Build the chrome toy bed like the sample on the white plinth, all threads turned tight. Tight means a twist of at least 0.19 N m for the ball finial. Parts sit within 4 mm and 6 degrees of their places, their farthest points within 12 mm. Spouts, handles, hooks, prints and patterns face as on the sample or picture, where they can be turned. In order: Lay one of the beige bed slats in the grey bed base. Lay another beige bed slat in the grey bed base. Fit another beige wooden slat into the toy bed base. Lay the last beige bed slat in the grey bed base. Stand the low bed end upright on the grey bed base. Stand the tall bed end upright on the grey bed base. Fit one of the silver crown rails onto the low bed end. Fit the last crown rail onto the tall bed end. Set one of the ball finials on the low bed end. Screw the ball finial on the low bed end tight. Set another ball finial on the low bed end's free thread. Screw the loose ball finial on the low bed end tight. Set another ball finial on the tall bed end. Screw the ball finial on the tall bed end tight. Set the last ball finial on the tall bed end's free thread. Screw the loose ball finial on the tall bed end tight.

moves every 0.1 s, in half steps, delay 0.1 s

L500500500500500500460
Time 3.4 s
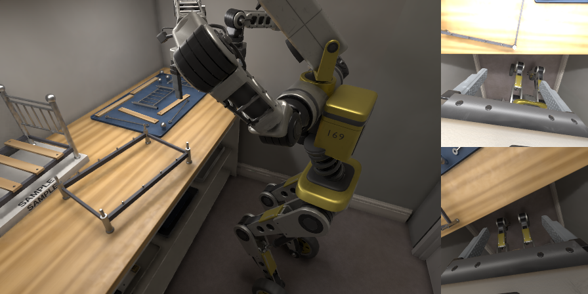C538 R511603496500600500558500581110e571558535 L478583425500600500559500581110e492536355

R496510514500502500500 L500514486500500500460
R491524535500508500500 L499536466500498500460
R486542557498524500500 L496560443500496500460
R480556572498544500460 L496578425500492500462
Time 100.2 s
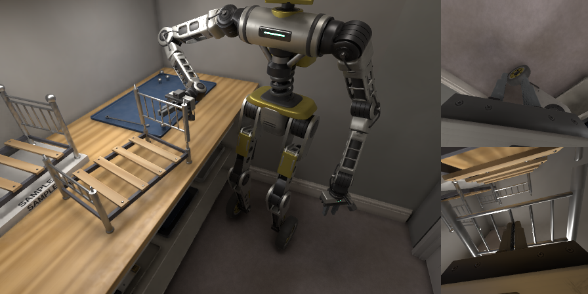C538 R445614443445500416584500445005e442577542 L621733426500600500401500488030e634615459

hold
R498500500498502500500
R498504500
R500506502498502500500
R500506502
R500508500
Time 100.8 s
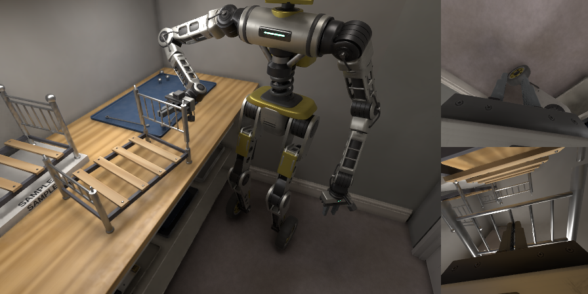C538 R444615443444499417583499444005e443578541 L621733426500600500401500488030e634615459

R500508500
R502510500
R500512500
R498516502
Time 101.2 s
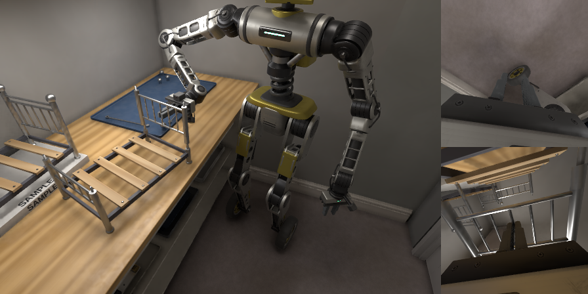C538 R445616443444498417583500444005e443579540 L621733426500600500401500488030e634615459

R498518502
R498500502
R496498501501502496500
hold
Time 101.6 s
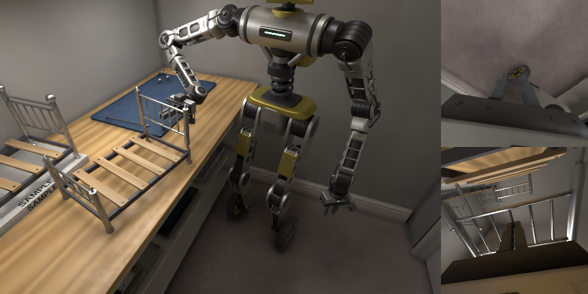C538 R445616442444498417583501444005e443579540 L621734426500600500401500488030e634616459

hold
hold
hold
R496490503499502496500
R496482503
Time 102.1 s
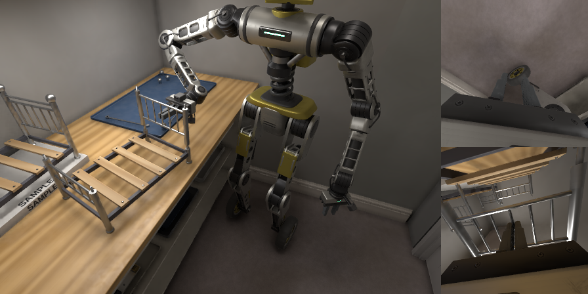C538 R445616443444499417583501444005e443579540 L621733426500600500401500488030e634615459

R498482500496500497500
hold
hold
R500498500
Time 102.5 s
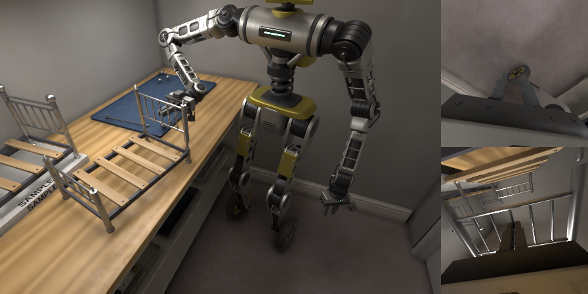C538 R444614443444499417583499444005e443578541 L621733426500600500401500488030e634615459

hold
R502500502
R500504502
R500506502
R500506500
R502508500500502500500
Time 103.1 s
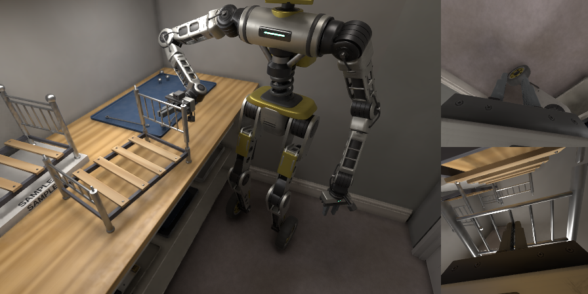C538 R444615443444499417583499444005e443578541 L621733426500600500401500488030e634615459

R502508500
R500512500
R502512498
R502510498500498500500
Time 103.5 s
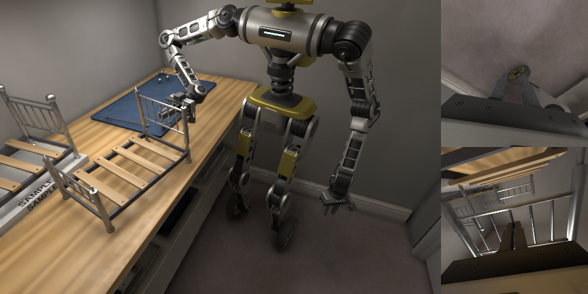C538 R444617443443499418582499443005e443580540 L621733426500600500401500488030e634615459

R502510498
R502510498
R502510498
R502512498
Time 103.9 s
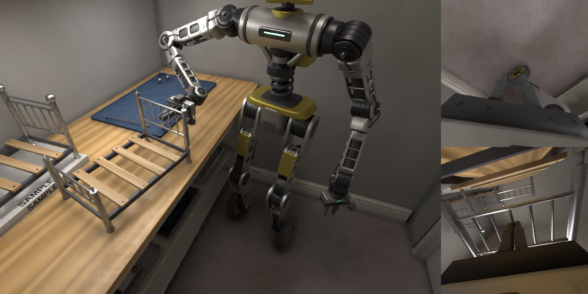C538 R444619443443499418582499443005e443581540 L621733426500600500401500488030e634615459

R502512498
R502510498
R500510498
R500512498
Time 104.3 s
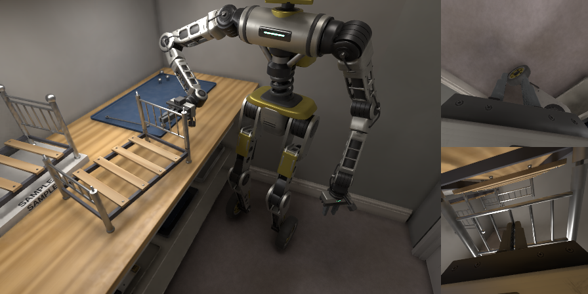C538 R444621443443499418582499443005e444582539 L621733426500600500401500488030e634615459

R502512498
R502512498
R502516498
R500500498
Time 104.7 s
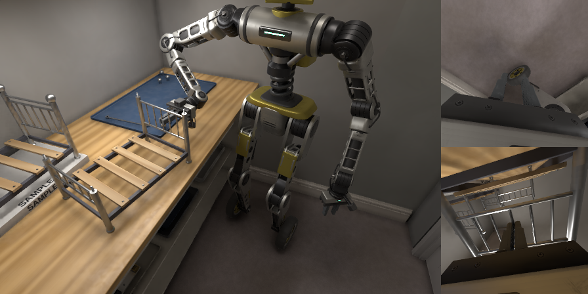C538 R444622443443498418582499443005e444583539 L621733426500600500401500488030e634615459

hold
hold
hold
hold
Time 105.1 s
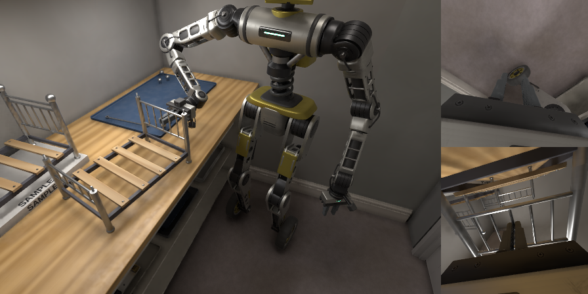C538 R444622443443499418582499443005e444582539 L621733426500600500401500488030e634616459

hold
R502502498
R502506498
R502512498
R502516498
R500522498
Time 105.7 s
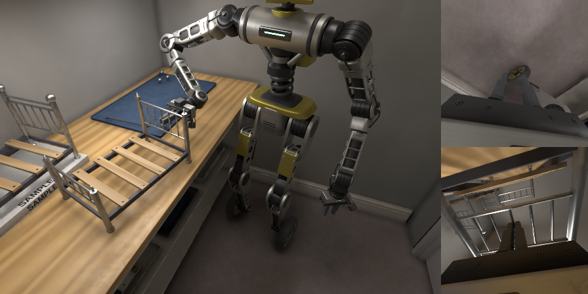C538 R444622443443498418582499443005e444583539 L621733426500600500401500488030e634615459

R500526498
R502530498
R500502498504500499500
hold
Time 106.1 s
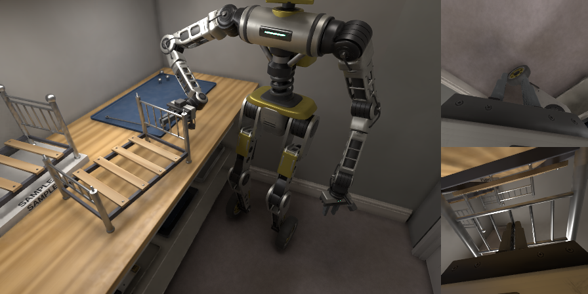C538 R444622443443496418582500443005e444584539 L621734426500600500401500488030e634616459

hold
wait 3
R504504501502498498500
R504510501
R504514501
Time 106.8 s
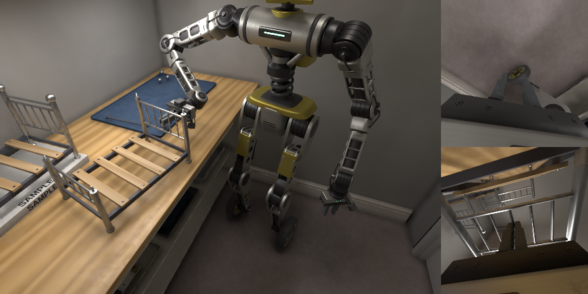C538 R444622443443497418582500443005e444583539 L621733426500600500401500488030e634615459

R502520500
R502524498
R502530498
R502534498
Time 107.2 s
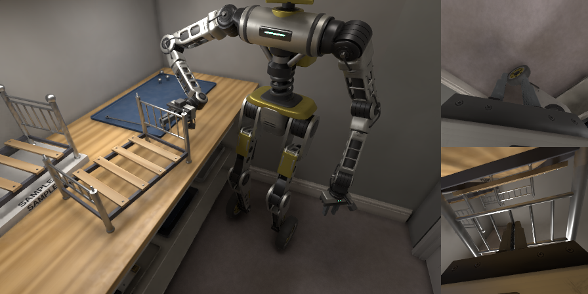C538 R444622443443495418582500443005e444584538 L621733426500600500401500488030e634615459

R502540498
R502544498509498493500
R502550498
R502552498
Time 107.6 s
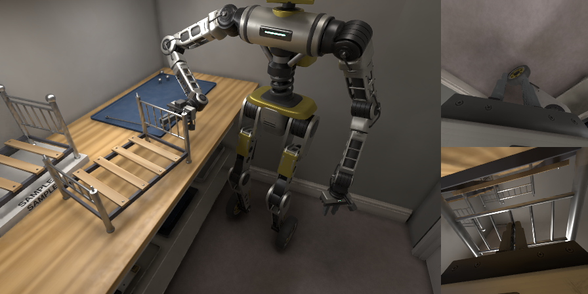C538 R444622443442493419582499442005e445585538 L621734427500600500401500488030e634615459

R496502497502500498500
hold
hold
hold
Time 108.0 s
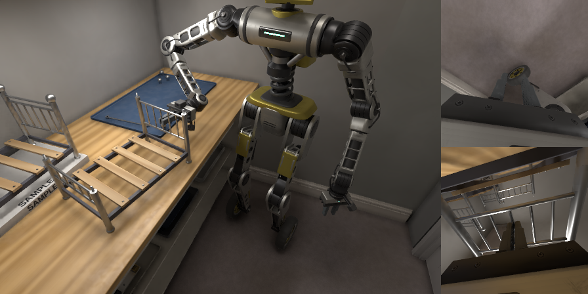C538 R444622443442493419582499442005e445585538 L620734426500600500401500488030e635616459

hold
R498502498
R500500500
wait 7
R500500500500500500515
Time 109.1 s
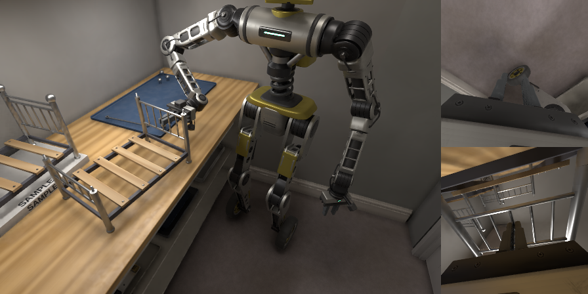C538 R444622443442493419582499442005e445585538 L621733426500600500401500488030e634615459

hold
hold
hold
R503500504
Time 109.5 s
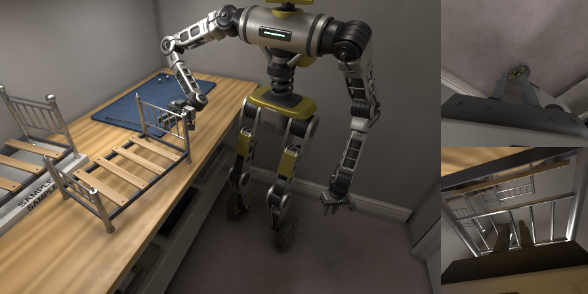C538 R444622443442493419582499442020e445585538 L621733426500600500401500488030e634615459

R517502522498500500500
R535498539494496499500
R563476539482482498500
R587454528468464496500
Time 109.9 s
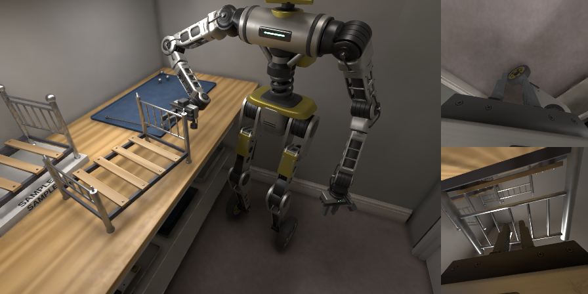C538 R450621449445490417583497445020e446584542 L621733426500600500401500488030e634615459

R589448516467448502500
R580452507472440512500
R568460505479442521500
R557472508484448526500
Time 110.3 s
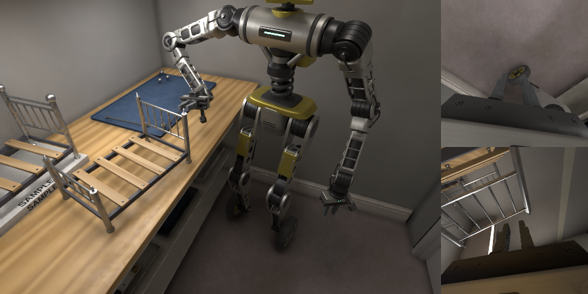C538 R468610452481469407598493482020e445579546 L621733426500600500401500488030e634615459

R531490512486458528500
R502508516488464531500
R479520519488464541500
R467528522487464553500e488486484
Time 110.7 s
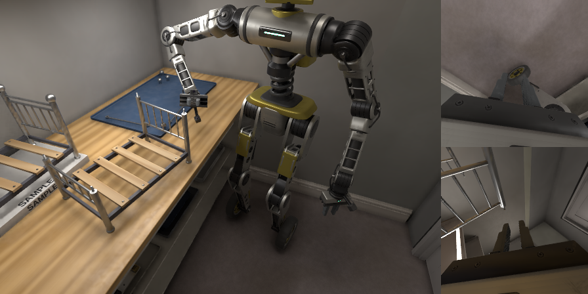C538 R473610455518461410598516513020e444575546 L621733426500600500401500488030e634615459

R461530523488468561500e487486480
R459532523491472565500e489484488
R457534522495478570500
R455532520497484570500
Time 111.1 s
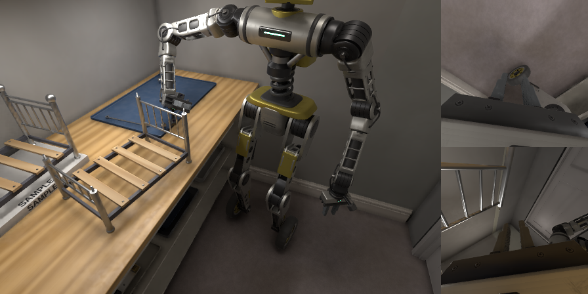C538 R464617460555473421575559531020e442572544 L621734426500600500401500488030e635616459

R455532520499488570500
R453532520503492571500
R451532520505494571500
R449532519507494572500
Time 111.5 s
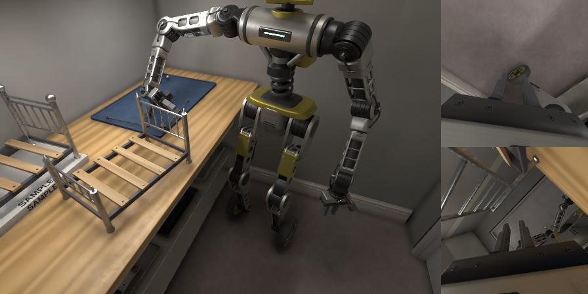C538 R454624464567507426531588536020e442565547 L621733426500600500401500488030e635616459

R447530519507494572500
R447528521509494572500
R446528523511490570500
R444526523513488568500
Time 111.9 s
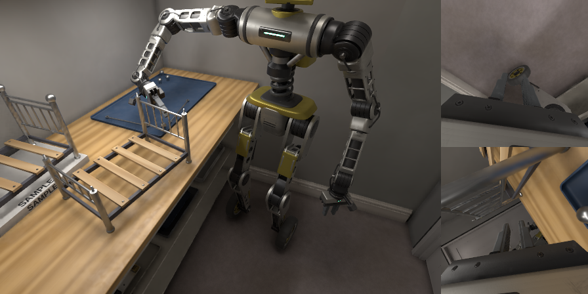C538 R442630469556546431479588542020e444559553 L621733426500600500401500488030e635616459

R444524523513486568500
R444520525513480568500
R444518525513474566500
R444518525514472564500
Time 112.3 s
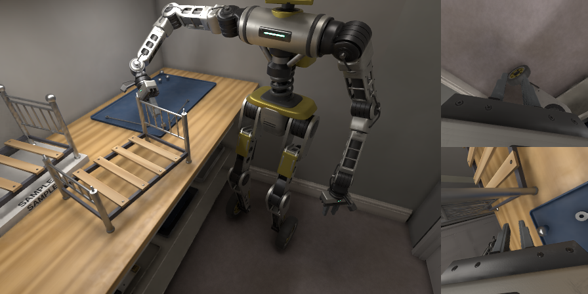C538 R430635474532576443434561544020e447556557 L621733426500600500401500488030e635616459

R446516525516466561500
R446512525516460559500
R446510525515456554500
R448510525515452550500
